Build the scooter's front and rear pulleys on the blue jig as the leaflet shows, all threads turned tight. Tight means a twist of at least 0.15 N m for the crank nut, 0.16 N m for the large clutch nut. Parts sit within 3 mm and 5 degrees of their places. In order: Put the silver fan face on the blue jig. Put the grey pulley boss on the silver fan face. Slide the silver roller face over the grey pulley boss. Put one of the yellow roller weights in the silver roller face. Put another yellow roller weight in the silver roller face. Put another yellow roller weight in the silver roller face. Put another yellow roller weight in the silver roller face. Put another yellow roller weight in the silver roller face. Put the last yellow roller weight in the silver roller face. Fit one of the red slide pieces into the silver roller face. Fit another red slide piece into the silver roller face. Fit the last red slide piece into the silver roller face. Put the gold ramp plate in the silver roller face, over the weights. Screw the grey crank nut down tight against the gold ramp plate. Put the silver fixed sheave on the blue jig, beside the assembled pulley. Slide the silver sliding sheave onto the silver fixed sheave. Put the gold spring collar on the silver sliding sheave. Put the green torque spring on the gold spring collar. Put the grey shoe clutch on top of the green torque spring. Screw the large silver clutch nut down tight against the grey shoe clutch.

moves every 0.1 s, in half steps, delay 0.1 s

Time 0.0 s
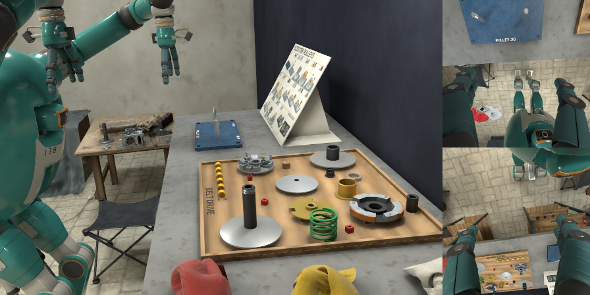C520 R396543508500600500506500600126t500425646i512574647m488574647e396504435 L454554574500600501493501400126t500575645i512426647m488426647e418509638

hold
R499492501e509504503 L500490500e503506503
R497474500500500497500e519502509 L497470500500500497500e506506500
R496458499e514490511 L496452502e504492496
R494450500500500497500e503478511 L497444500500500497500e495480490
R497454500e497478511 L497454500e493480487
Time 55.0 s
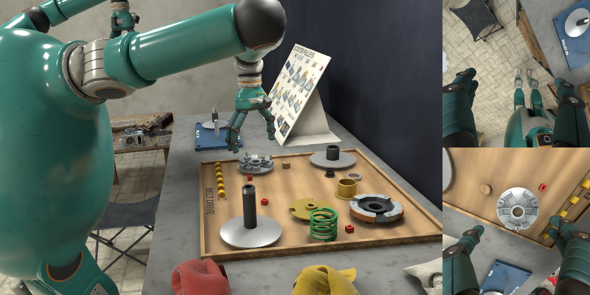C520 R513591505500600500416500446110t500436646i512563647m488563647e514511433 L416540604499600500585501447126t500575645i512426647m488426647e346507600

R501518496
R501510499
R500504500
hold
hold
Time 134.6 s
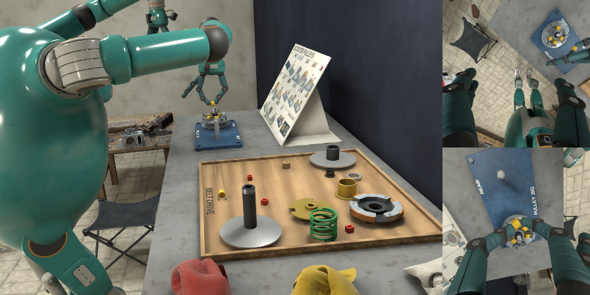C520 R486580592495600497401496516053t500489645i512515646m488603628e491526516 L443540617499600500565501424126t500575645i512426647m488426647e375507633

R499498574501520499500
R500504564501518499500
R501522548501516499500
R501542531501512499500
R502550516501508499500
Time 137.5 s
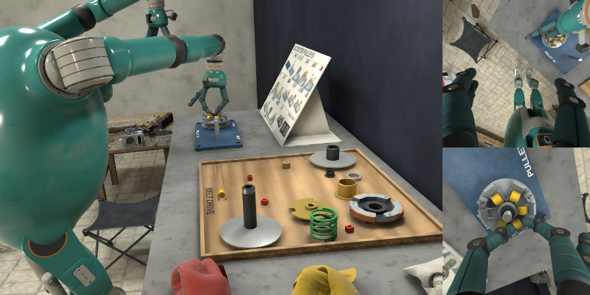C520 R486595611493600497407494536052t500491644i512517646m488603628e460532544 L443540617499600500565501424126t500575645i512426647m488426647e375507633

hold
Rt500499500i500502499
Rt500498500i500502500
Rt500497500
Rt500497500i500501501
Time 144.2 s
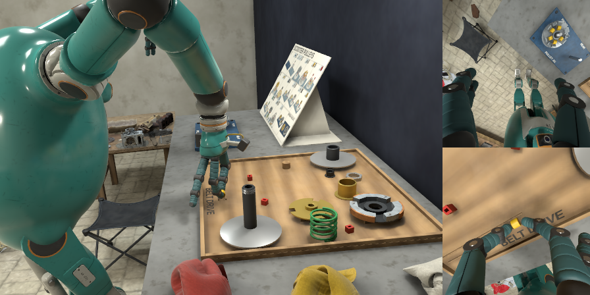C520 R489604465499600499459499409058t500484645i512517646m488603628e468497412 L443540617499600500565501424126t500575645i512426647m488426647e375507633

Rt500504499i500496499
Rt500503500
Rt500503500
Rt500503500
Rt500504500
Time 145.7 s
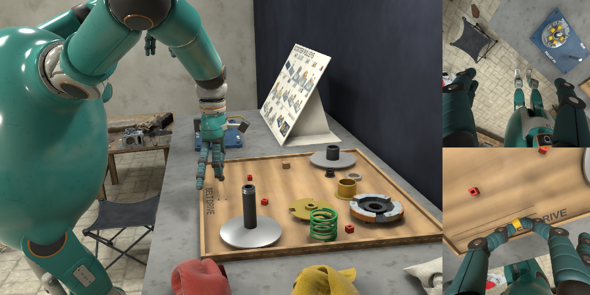C520 R489596473500600499478499402051t500490645i512515646m488603628e468498412 L443540617499600500565501424126t500575645i512426647m488426647e375507633

R503492564500464500500
R500494564501464501500
R500494564501464501500
R502494565500464500500
R502494565501464499500
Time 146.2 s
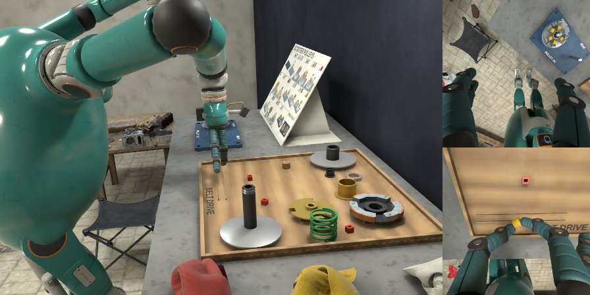C520 R490594491499600499513499401051t500490645i512515646m488603628e482509420 L443540617499600500565501424126t500575645i512426647m488426647e375507633

R500494564501464499500
R500492564500464500500e541532553
R500492564500464500500e537524557
R500490564500464500500e533524559
R503488564501464499500
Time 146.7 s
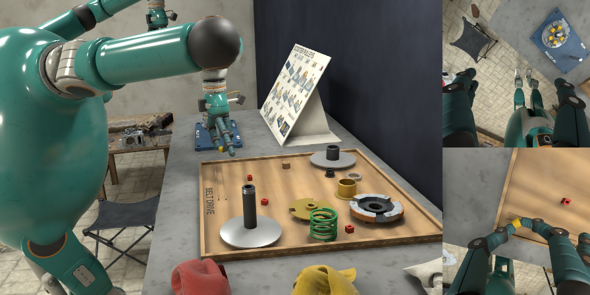C520 R491592509500600499546499411051t500490645i512515646m488603628e494519434 L443540617499600500565501424126t500575645i512426647m488426647e375507633

R502492562501464499500
R500490564500464500500
R500488564500464500500
R502488562501464499500
R502488562501464499500
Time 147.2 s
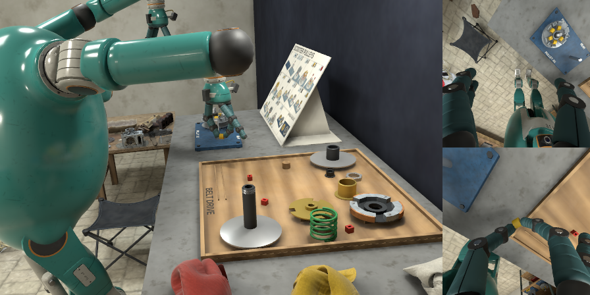C520 R491589527501600500574499433051t500490645i512515646m488603628e501525451 L443540617499600500565501424126t500575645i512426647m488426647e375507633

R502488562500464497500
R502488562499464499500
R500488564500464500500
R500488564501464499500
R502488562501464499500
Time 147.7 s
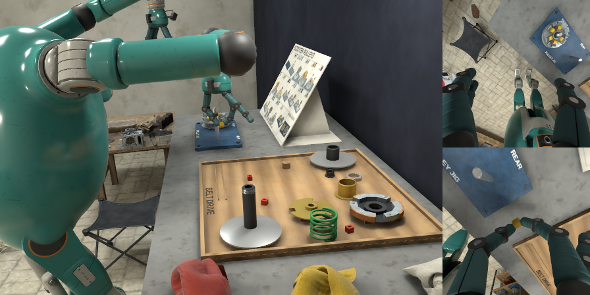C520 R491585544502600500593498463051t500490645i512515646m488603628e504528469 L443540617499600500565501424126t500575645i512426647m488426647e375507633

R502488562500464500500
R502490562500464500500
R502492565501464499500
R500492564501464499500
R502494562501464499500
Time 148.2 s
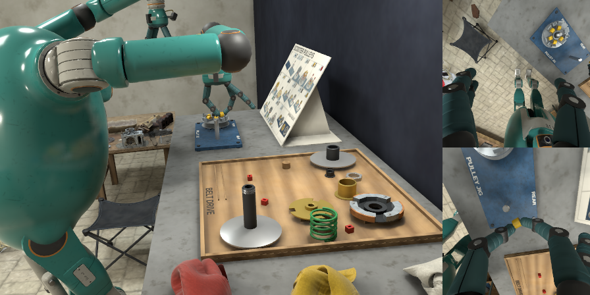C520 R492582562502600500600498497051t500490645i512515646m488603628e503529486 L443540617499600500565501424126t500575645i512426647m488426647e375507633

R502496565501462499500
R502498565500464500500
R502498565501464499500
R502500562501464499500
R502500562501464499500
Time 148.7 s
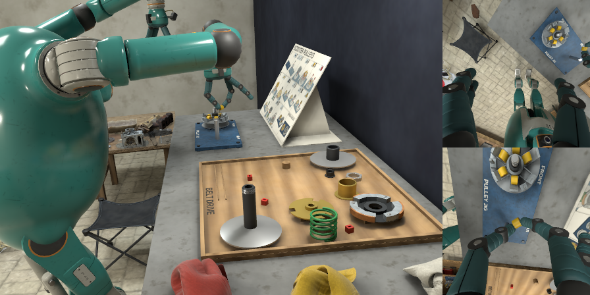C520 R492582580502600501595498532051t500490645i512515646m488603628e498529503 L443540617499600500565501424126t500575645i512426647m488426647e375507633

R503500564501464499500
R503502564501464499500
R502512559500464500500
R500522552501466499500
R501536531501476499500
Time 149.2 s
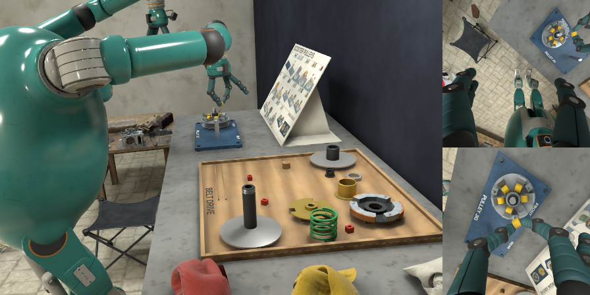C520 R493583597501600501578499562051t500490645i512515646m488603628e488528520 L443540617499600500565501424126t500575645i512426647m488426647e375507633

R502542513501486499500
R501536501
R501522499
R500510500
hold
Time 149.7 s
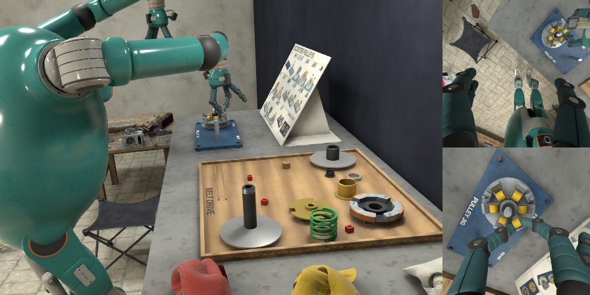C520 R493592600501600502572497569051t500490645i512515646m488603628e485533523 L443540617499600500565501424126t500575645i512426647m488426647e375507633

hold
hold
R500500500499500501500
hold
hold
hold
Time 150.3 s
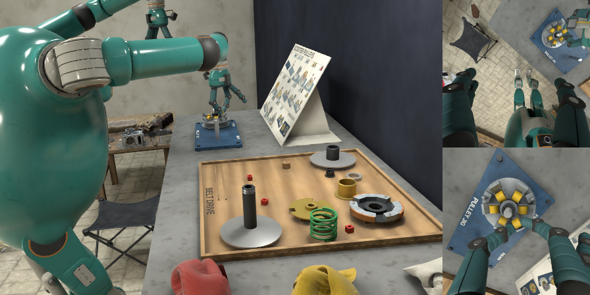C520 R493592600501600502572498569051t500490645i512515646m488603628e485533524 L443540617499600500565501424126t500575645i512426647m488426647e375507633

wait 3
R500506497504504498500
R498510496508506497500
R500512494506506497500
R500512497
hold
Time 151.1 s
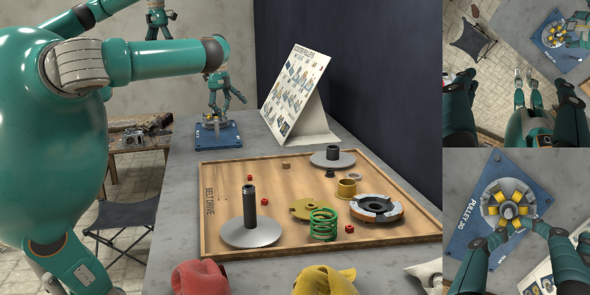C520 R493594599503600506575494566051t500490645i512515646m488603628e487534521 L443540617499600500565501424126t500575645i512426647m488426647e375507633

hold
R500502500
hold
hold
Rt500499500i500502500
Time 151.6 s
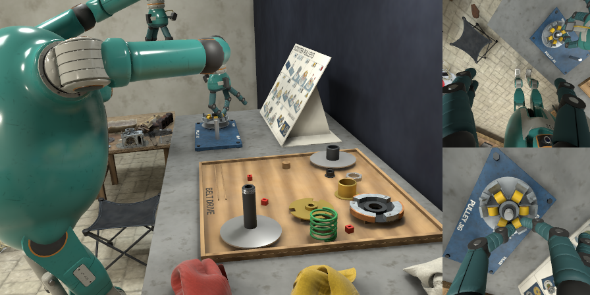C520 R493595599503600505575494566051t500491645i512515646m488603628e487534521 L443540617499600500565501424126t500575645i512426647m488426647e375507633

hold
Rt500498500
Ri500502500
Rt500498500
hold
